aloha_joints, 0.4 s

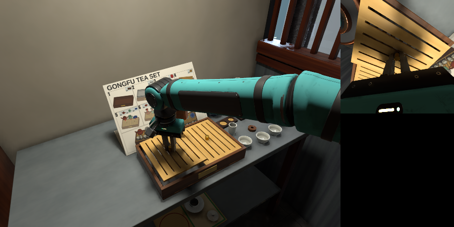R joints -21 -1 108 -2 75 66, 590 193 892, -3 -4 -100, 71 70 -6, 15. Camera 76 397 1425, 76 -32 -57, -42 -90 -6
[-0.361, -0.020, 1.889, -0.030, 1.318, 1.159, 0.13]

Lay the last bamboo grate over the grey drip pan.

[-0.364, -0.013, 1.900, -0.030, 1.300, 1.163, 0.00]
